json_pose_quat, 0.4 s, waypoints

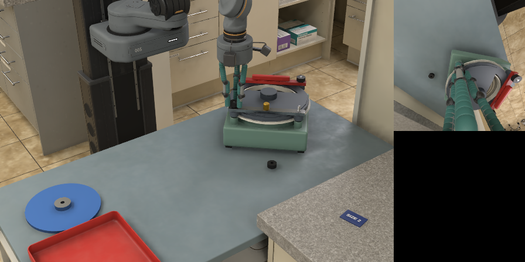R 521 95 152, 0 0 -100, -98 -19 0, 26. Base. Camera 1741 -803 993, -72 45 -53, 55 84 -3
{"arm": {"position": [0.521, 0.095, 0.152], "rotation": [0.003, 0.771, -0.637, 0.000], "gripper": 0.026}, "base": [0.000, 0.000, 0.000]}

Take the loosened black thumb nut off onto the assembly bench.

{"arm": {"position": [0.520, 0.094, 0.154], "rotation": [0.001, 0.980, -0.200, -0.002], "gripper": 0.021}}
